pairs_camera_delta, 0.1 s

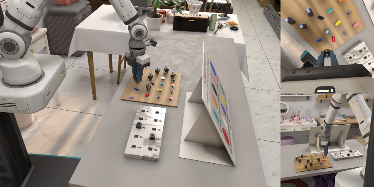R -13 -71 1141, -1 82 58, 69 42 -59, 18. Base. Camera 699, 1 -82 -57

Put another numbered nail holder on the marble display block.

position x=-3 y=+39 z=-55 rotation rx=-0.1 ry=+8.0 rz=+5.5 grip=-5 | base forward=+0 left=+0 turn_left=+0.0
